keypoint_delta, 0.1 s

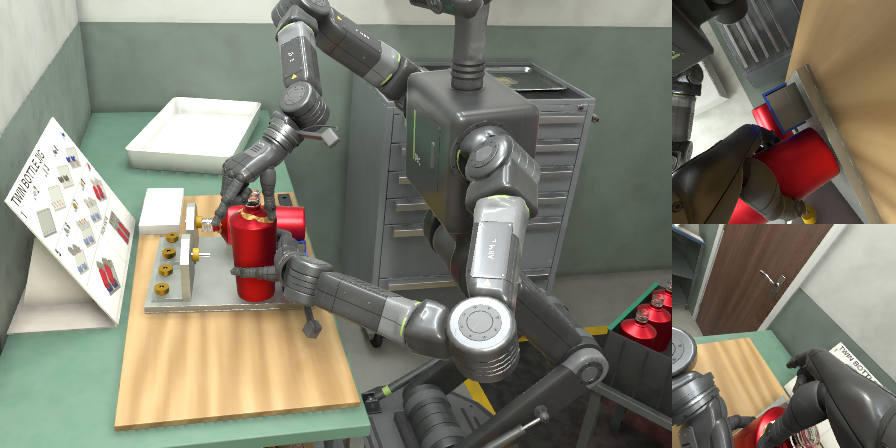R -135 542 1052, -15 98 -14, -74 -20 -64, 72, tips 16 -13 123, 16 105 124, 6 44 74, -10 41 66, -22 39 59. L -128 668 1111, -85 28 45, -48 -5 -88, 67, tips 15 0 124, 20 -83 126, 4 -82 125, -13 -83 121, -28 -88 109. Base. Camera 762, 2 46 89, 100 -5 0

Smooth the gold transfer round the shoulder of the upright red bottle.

R500496502495500497502501503t499500500i500500500m500500500r500500500l500500499 L499501500508505512494503487t500438484i500534492m501521493r501511498l500510502 B500500500
